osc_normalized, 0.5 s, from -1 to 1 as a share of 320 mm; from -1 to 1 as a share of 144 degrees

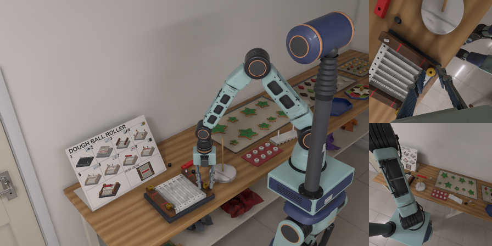R 343 284 85, 0 1 -100, -68 -73 -1, 37. Base. Camera -659 1147 1210, 68 -52 -52, -64 -77 -6

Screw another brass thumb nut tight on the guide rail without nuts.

[0.000, -0.002, 0.001, -0.002, -0.004, 0.435, 0.46, 0.000, 0.000, 0.000]
